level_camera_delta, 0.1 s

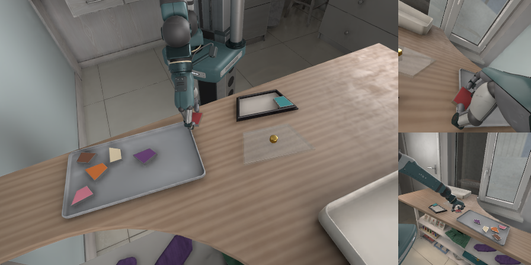R -53 470 422, 17 98 -4, -18 -1 -98, 25, tips 16 19 106, 16 75 107, 6 44 67. Base. Camera 530, -7 78 62, 100 9 0

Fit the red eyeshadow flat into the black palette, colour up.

R556498524500486500485t500503499i500497499m500500500 B500500500
